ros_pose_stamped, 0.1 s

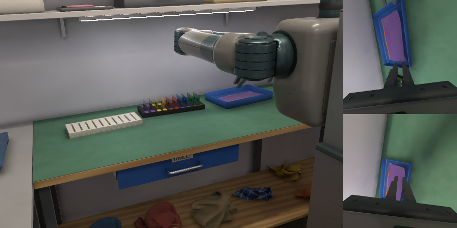R 639 -277 128, 57 5 -82, -82 -8 -57, 16. L 619 -80 129, 57 6 -82, -82 -7 -57, 16. Base. Camera -659 789 534, 87 -35 -34, -39 -92 -4
right_pose: {position: {x: 0.6388, y: -0.2774, z: 0.1279}, orientation: {x: -0.707, y: 0.642, z: -0.201, w: 0.220}}
right_gripper: {position: 0.0161}
left_pose: {position: {x: 0.6188, y: -0.0796, z: 0.1285}, orientation: {x: -0.705, y: 0.642, z: -0.199, w: 0.224}}
left_gripper: {position: 0.0162}
base: {forward: 0.0000, left: 0.0000, turn_left: 0.000}

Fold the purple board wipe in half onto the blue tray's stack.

right_pose: {position: {x: 0.6284, y: -0.2782, z: 0.1297}, orientation: {x: -0.707, y: 0.642, z: -0.200, w: 0.220}}
left_pose: {position: {x: 0.6084, y: -0.0804, z: 0.1304}, orientation: {x: -0.705, y: 0.642, z: -0.200, w: 0.224}}
base: {forward: -0.0001, left: 0.0001, turn_left: 0.000}
